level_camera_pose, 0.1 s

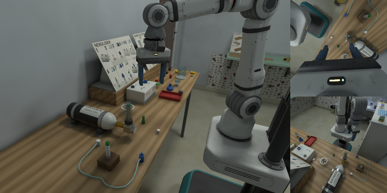R 34 241 611, 1 100 1, -96 1 -28, 70. Camera 532, 2 45 89, 100 -4 0
R509560403501600501404501472070

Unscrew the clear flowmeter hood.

R499566406500600500401500512070
